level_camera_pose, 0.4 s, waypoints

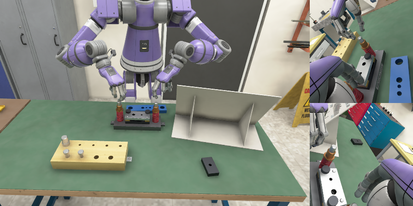R -148 482 782, 2 100 -2, 70 -3 -71, 24, tips 15 28 125, 24 67 126, 7 67 126, -10 44 55. L 54 503 866, 0 100 0, 77 0 63, 78, tips 15 0 125, 24 -93 125, 6 -93 125, -10 -41 66. Base. Camera 632, 2 55 84, 100 -3 0
R463621445502600498570497429024t500500500i500500500m500500500r500500500 L513626466500600500577500563078t500500500i500500500m500500500r500500500 B500500500

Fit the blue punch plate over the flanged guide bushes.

R449611456501600500574499432042t500491500i500508500m500508500r500496509 L505630469500600500554500584074t500499500i500501500m500501500
